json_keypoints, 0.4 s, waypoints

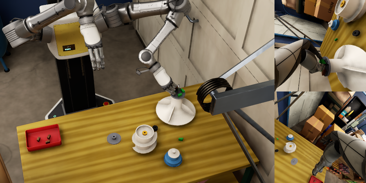R 615 11 527, 0 0 -100, 100 0 0, 104, tips 9 -10 133, 25 112 135, 7 113 135, -11 113 131. L 586 402 178, 7 62 -78, -100 1 -8, 9, tips 15 -32 134, 17 -65 136, 7 -48 68, -11 -46 60. Base. Camera 1824 -237 1544, -67 24 -70, 33 95 1
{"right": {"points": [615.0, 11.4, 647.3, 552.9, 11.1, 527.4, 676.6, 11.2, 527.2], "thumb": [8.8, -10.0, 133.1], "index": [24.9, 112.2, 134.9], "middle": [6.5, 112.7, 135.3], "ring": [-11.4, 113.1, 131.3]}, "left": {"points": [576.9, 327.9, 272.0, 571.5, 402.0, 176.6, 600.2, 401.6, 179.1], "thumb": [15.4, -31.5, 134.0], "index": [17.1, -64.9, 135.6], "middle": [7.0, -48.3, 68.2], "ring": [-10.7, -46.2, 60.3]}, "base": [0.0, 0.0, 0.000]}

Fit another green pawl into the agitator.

{"right": {"points": [614.5, 11.7, 647.5, 552.4, 11.7, 527.7, 676.1, 11.7, 527.4]}, "left": {"points": [574.3, 324.3, 264.0, 575.5, 401.5, 171.6, 595.3, 401.2, 173.8], "thumb": [16.4, -42.4, 131.7], "index": [18.9, -53.7, 132.1], "middle": [6.9, -47.8, 68.5], "ring": [-10.6, -45.4, 60.8]}, "base": [0.1, 0.1, 0.000]}
